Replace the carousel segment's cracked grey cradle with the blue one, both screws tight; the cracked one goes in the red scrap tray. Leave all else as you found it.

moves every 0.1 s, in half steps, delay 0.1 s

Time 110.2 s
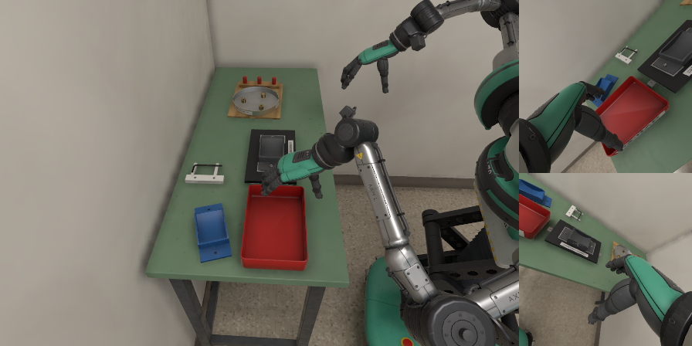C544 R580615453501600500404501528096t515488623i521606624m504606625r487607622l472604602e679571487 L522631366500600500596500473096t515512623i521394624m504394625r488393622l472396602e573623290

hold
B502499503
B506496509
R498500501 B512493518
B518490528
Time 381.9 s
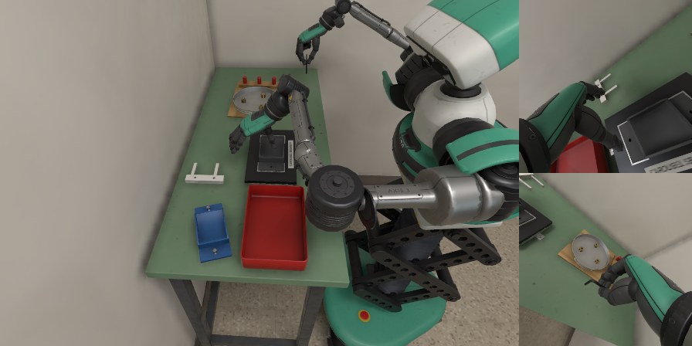C544 R547631531500600500400500507000t515539624i523554625m506553625r490543556l478541551e646619518 L500645426500600500600500496096t515512623i521394624m504394625r487393621l472399604e536606338

Ri499492497 L562508572500502500500
L548518557
L526524530
L509524509
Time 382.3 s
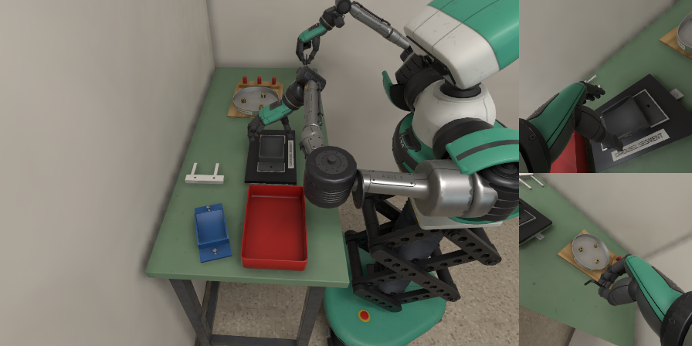C544 R547631531500600500400500507000t515539624i524554625m506553625r490543556l478541551e646619518 L511648439499600500600501495096t515512623i521394624m504394625r487393621l472399604e536606351

L503514501
hold
hold
hold
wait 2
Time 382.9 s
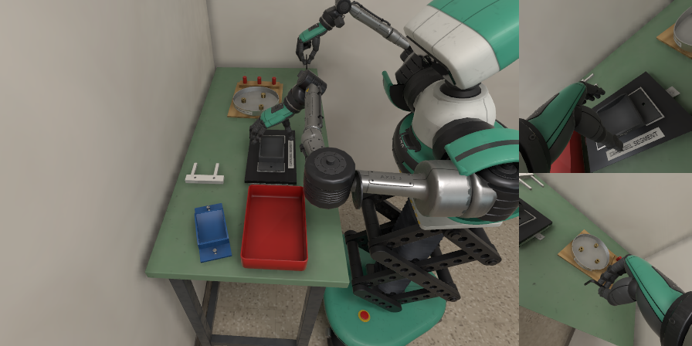C544 R547631531500600500400500507000t515539624i524554625m506553625r490543556l478541551e646619518 L512650440500600500600500495096t515512623i521394624m504394625r487393621l472399604e536608353

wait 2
L500510500
L500524500e500504496
L500536500
L500542500
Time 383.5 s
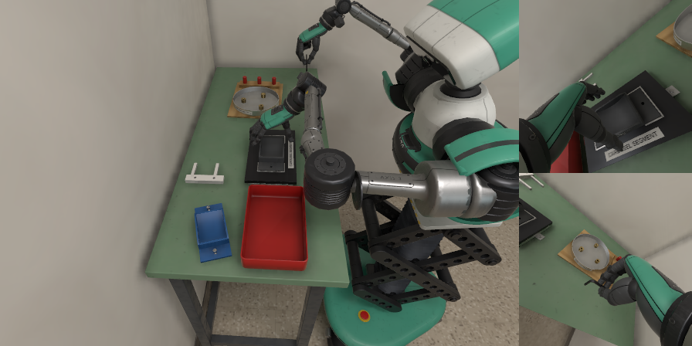C544 R547631531500600500400500507000t515539624i524554625m506553625r490543556l478541551e646619518 L512653440500600500600500495096t515512623i521394624m504394625r487393621l472399604e536609353

L500534500
L500522500
hold
hold
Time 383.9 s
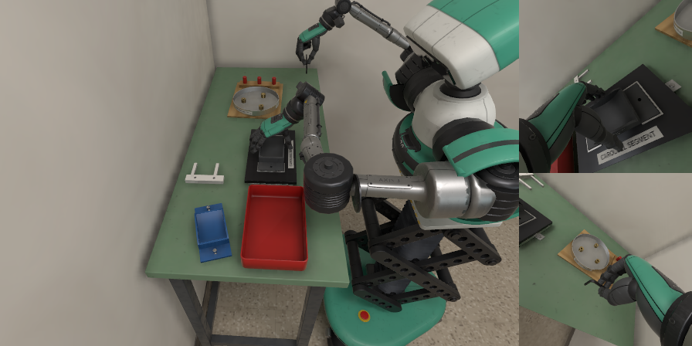C544 R547631531500600500400500507000t515539624i524554625m506553625r490543556l478541551e646619518 L511660440500600500600500495096t515512623i521394624m504394625r487393621l472399604e537612353

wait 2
Lt500493501i500505501m500502500r500503500l500503502
Lt500488501i500511501m500508500r500508500l500508504
Lt500484501i500515501m500512500r500512500l500511505
Lt500487500i500512500m500512500r500512500l500510503
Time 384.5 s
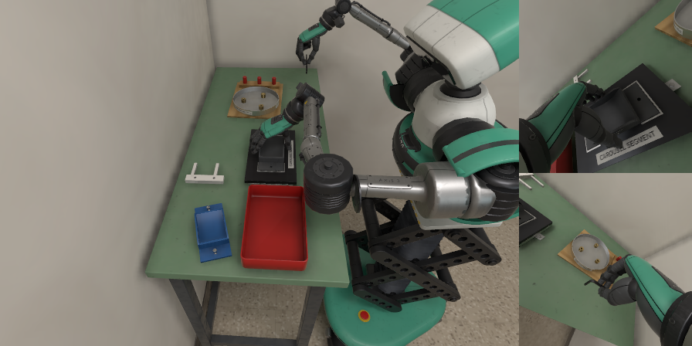C544 R547631531500600500400500507000t515539624i524554625m506553625r490543556l478541551e646619518 L511660440500600500600500495093t515506624i521400625m504396625r487397621l472402606e537612353

Lt500494500i500504500m500512500r500512500l500504501
Lt500495500m500499500r500505500l500499500
Lt499486501i500506501m500499500r500501500
Lt500476500i500510501m500501500r500502500
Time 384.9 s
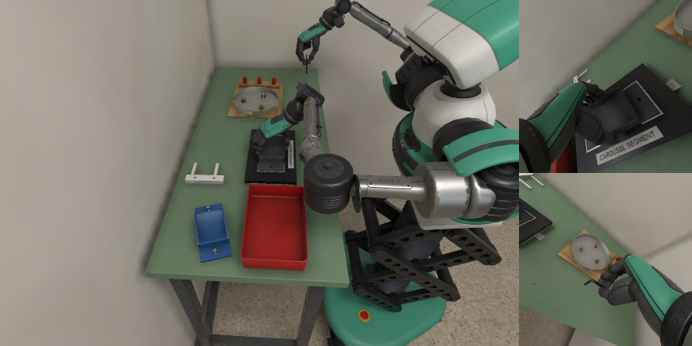C544 R547631531500600500400500507000t515539624i524554625m506553625r490543556l478541551e646619518 L511660440500600500600500495077t516500624i521408625m504408625r487408621l472410609e537612353

Lt500475500i500512501m500504500
Lt500476499i500514501m500505500l501502501
L499500498
Ll500501500
Lr500505501
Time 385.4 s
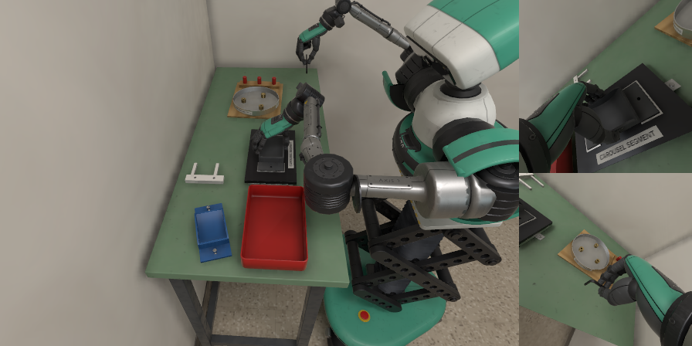C544 R547631531500600500400500507000t515539624i524554625m506553625r490543556l478541551e646619518 L512660440500600500600500495075t516497625i521407626m504406625r487407621l472410609e537612352

Li499514500
hold
Lr500503500
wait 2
L500498500
L500496500
L500490500
L500482500
L500466500
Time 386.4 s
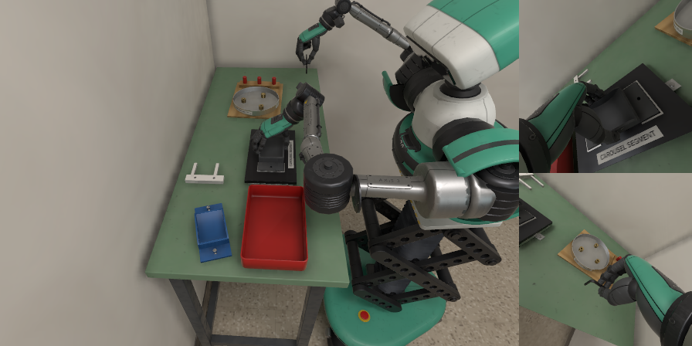C544 R547631531500600500400500507000t515539624i524554625m506553625r490543556l478541551e646619518 L511660440500600500600500495075t516497625i521407625m504407626r487407622l472411609e537612353

L501450497
L500434491e497466490
L499428480
Rt502515495 L500446453
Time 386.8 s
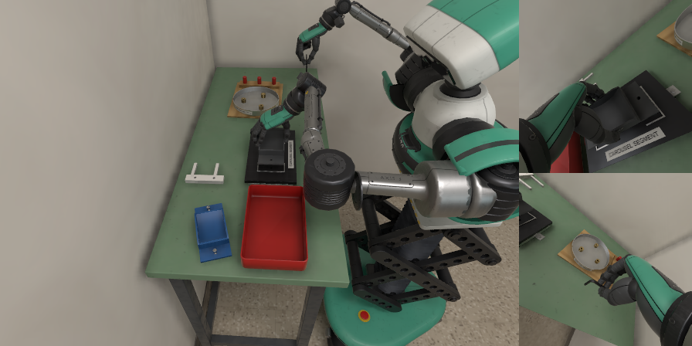C544 R547631531500600500400500507000t515539624i524554625m506553625r490543556l478541551e646619518 L511650439500600500600500495075t516497625i521407625m504406626r487407622l472411609e536607352

L500472427
L500488409
L500496404e507500403
L501500402e515500402
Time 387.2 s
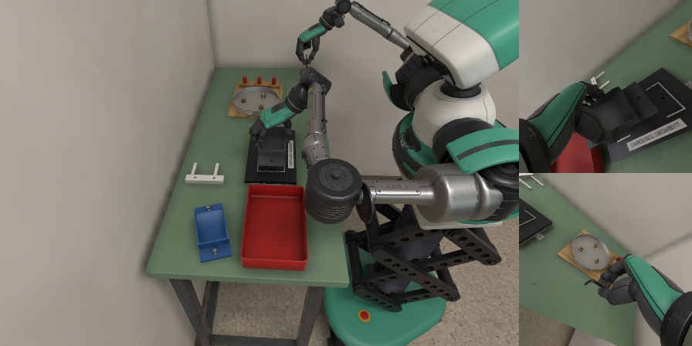C544 R547631531500600500400500507000t515539624i524554625m506553625r490543556l478541551e646619518 L511642425499600500600501495075t516497625i521407625m504406626r487407622l472411609e536605338

L501500402e522502403
L501498402e529504404
L501500402e536504405
L501500402r501504500l499497499e543504406
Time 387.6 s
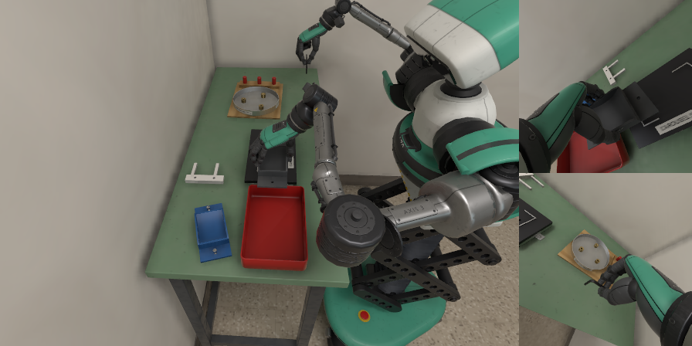C544 R547631531500600500400500507000t515539624i524554625m506553625r490543556l478541551e646619518 L511642404499600501600501495075t516497625i521407625m504406626r487407622l472411609e540605317

L501500402e552504406
L501498402498500501500e560502409
L500498404e566500417
L500514418e564506431
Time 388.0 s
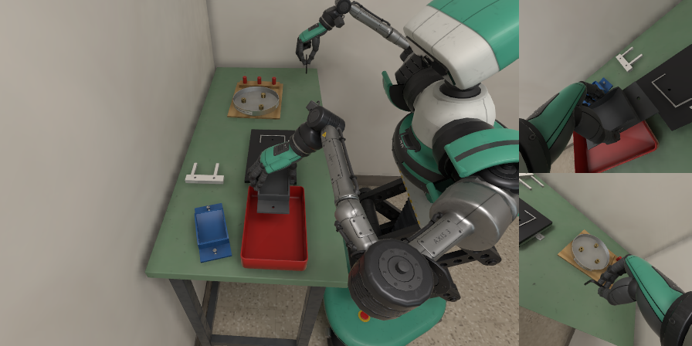C544 R547631531500600500400500507000t515539624i524554625m506553625r490543556l478541551e646619518 L512643383499600500600501495075t516497625i521407625m504406626r488407622l472410609e551606297

L501528437e553508450
L500534464
L501532488
L500518500
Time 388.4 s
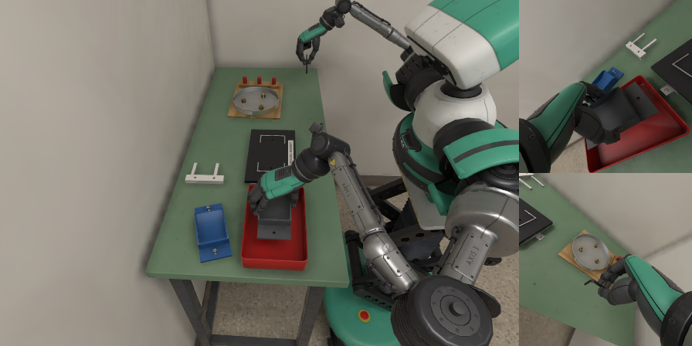C544 R547631531500600500400500507000t515539624i524554625m506553625r490543556l478541551e646619518 L512648369499600500600501495075t516497625i521407625m504406626r488407622l472410609e562608286

hold
hold
hold
hold
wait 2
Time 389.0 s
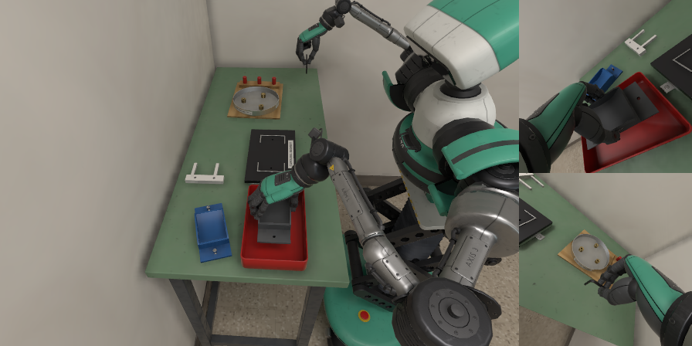C544 R547631531500600500400500507000t515539624i524554625m506553625r490543556l478541551e646619518 L512650369499600500600501495075t516497625i521407625m504406626r488407622l472410609e563609286

L502510499
L502522499t499476499i501514501l500499500
L503534496
L502542495
